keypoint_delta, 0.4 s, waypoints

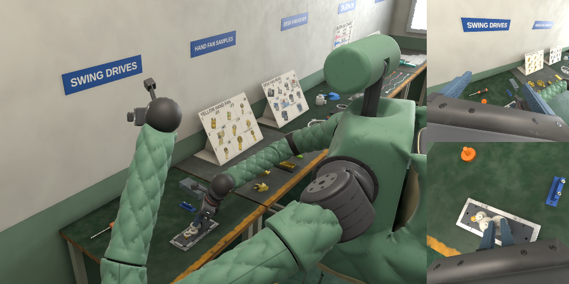R -74 972 1235, -50 86 4, 8 0 100, 12. L -181 432 1028, -29 39 87, 96 10 28, 110. Base. Camera 1022, 0 45 90, 100 0 0

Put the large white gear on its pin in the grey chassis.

R500501500498500486501500515 L500500500
